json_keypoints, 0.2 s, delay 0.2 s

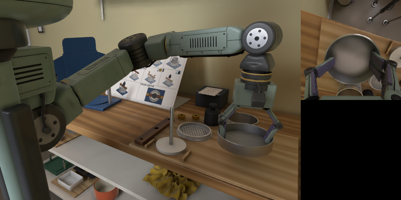R 481 -446 85, 0 0 -100, -14 99 0, 101. Base. Camera -60 -438 356, 85 41 -33, 43 -90 0
{"arm": {"points": [481.2, -445.7, 205.0, 489.6, -505.7, 85.1, 472.4, -386.1, 85.0]}, "base": [0.0, 0.0, 0.000]}

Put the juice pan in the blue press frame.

{"arm": {"points": [512.0, -393.5, 216.7, 523.0, -453.5, 96.8, 500.9, -334.0, 96.6]}, "base": [-0.2, -0.1, 0.000]}
